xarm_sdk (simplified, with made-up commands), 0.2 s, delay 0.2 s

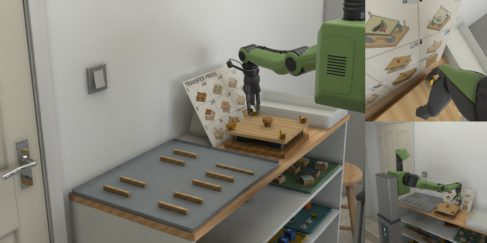R 637 -311 112, -37 41 -83, 41 -73 -54, 46, tips 15 8 124, 23 98 124, 6 40 64, -13 91 123. Base. Camera -665 1392 766, 67 -67 -31, -72 -70 -2
arm.set_servo_cartesian([636.5, -310.7, 112.4, -146.8, 5.5, 33.2])
arm.set_gripper_position(408)
arm.move_thumb(14.7, 7.9, 124.4)
arm.move_index(22.8, 98.1, 123.7)
arm.move_middle(5.7, 39.9, 63.9)
arm.move_ring(-12.8, 91.5, 123.0)
base.move(0.0, 0.0, 0.0)

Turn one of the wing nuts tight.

arm.set_servo_cartesian([642.3, -309.7, 111.4, -147.4, 4.9, 24.0])
arm.set_gripper_position(386)
arm.move_thumb(14.8, 7.8, 124.4)
arm.move_index(18.5, 92.5, 126.9)
arm.move_middle(5.5, 40.4, 64.3)
arm.move_ring(-13.0, 92.2, 119.7)
